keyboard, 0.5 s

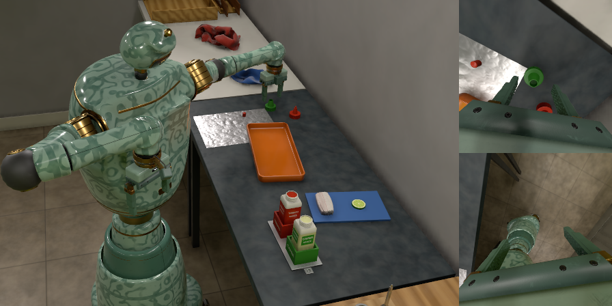R -175 927 1105, 0 100 0, -62 0 -79, 110. L 223 1152 2077, 1 100 0, 85 -1 53, 68. Base. Camera 2053, 2 57 82, 100 -4 0

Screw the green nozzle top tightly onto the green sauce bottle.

L> a3 f40 s1
